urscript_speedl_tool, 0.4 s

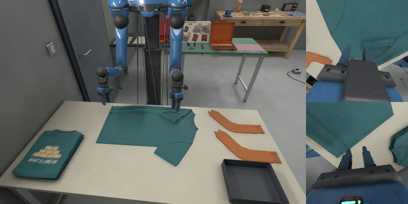R -362 751 966, -3 98 -21, -50 -19 -84, 34. L 132 746 873, -4 96 -28, -45 23 86, 40. Base. Camera 907, -2 62 79, 100 3 0

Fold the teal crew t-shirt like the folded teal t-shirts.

speedl(in_tool([0.044, 0.065, -0.023, -0.06, 0.02, 0.60]), a=5) # right
rq_move(152) # right
speedl(in_tool([0.054, -0.105, 0.003, -0.03, -0.03, 0.55]), a=5) # left
rq_move(139) # left
set_base([0.000, 0.000, 0.000])
